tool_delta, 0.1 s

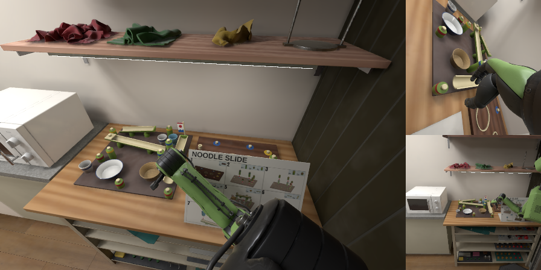R -126 569 449, 25 95 21, -65 0 76, 48, tips 15 15 124, 23 78 125, 6 78 125, -10 41 66. Base. Head -49 39. Camera 701, 0 63 77, 100 0 0

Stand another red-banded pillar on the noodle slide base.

R531492516496499485501t500500500r500500500
